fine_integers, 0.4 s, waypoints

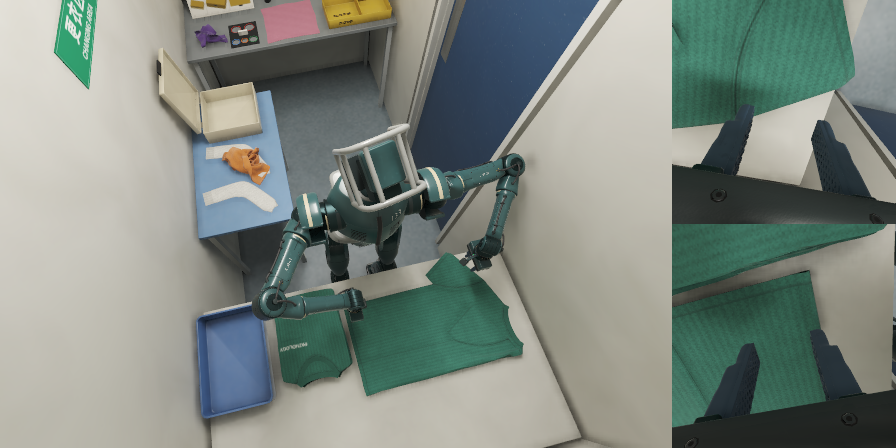R 331 -126 152, 0 1 -100, -100 1 0, 44. L 254 390 155, 0 1 -100, -100 1 0, 50. Base. Camera 532 -202 1505, -39 6 -92, 22 97 -3
33087,-12623,15194,-22097,22257,140,4417,25403,39014,15451,-22142,22262,118,4989,0,0,0

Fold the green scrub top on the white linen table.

31891,-13840,4936,-22149,22296,-41,4417,20940,36571,5317,-22215,22311,74,4989,7,1,-1
